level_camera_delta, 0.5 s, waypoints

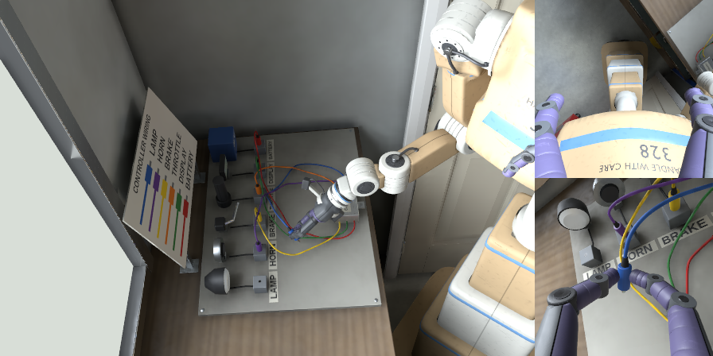R -46 1113 692, -69 71 -13, 29 44 85, 9, tips 0 -12 146, 0 13 146. L 355 644 442, 0 100 0, -78 0 63, 126, tips 0 75 146, 0 -74 147. Base. Camera 2090, -8 79 61, 99 10 0

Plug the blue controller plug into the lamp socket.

R461497450516466541491t500514493i500479490 L500500500500500500500
